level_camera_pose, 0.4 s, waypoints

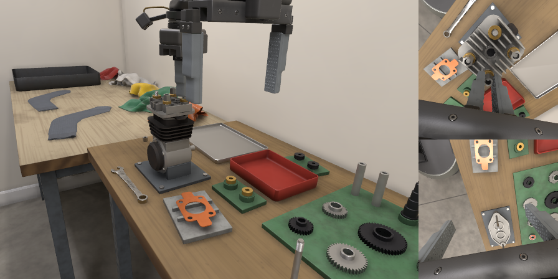R 36 73 357, 0 100 0, 84 0 55, 110. L -49 135 616, 0 100 0, 42 0 91, 12. Base. Camera 339, 1 37 93, 100 -3 0
R509518339500600500584500555110 L488534404500600500542500591012 B500500500

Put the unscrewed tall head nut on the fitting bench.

L488533404500600500513500599000
